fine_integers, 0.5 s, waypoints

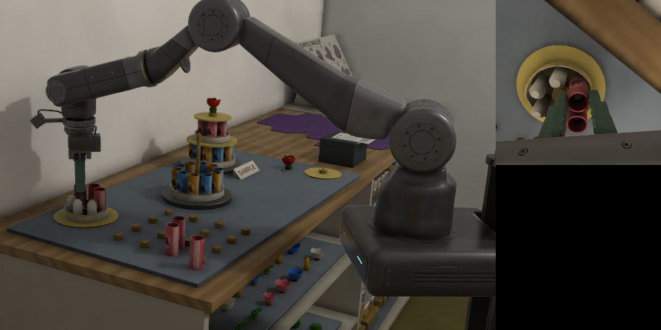R 721 -304 77, 0 0 -100, 13 -99 0, 25. Base. Camera 524 1281 595, -11 -95 -28, -99 9 5
72054,-30426,7728,-31304,-2116,69,2527,0,0,0

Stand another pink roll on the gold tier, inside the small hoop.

71725,-29997,10121,-31371,-2262,55,3464,-4,-1,0
